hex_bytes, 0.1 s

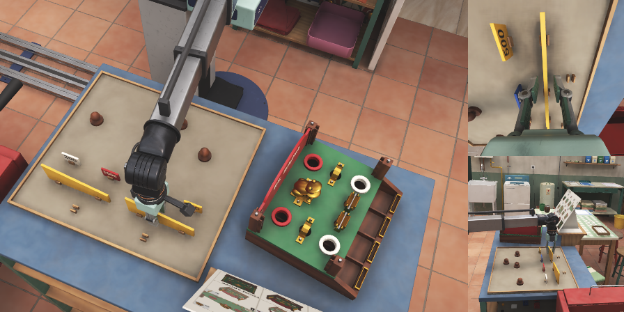R -149 1092 466, 0 100 0, -38 0 -93, 28. Base. Camera 1147, 3 86 50, 100 -4 0

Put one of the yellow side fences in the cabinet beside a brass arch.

801801813800800800B55800800800
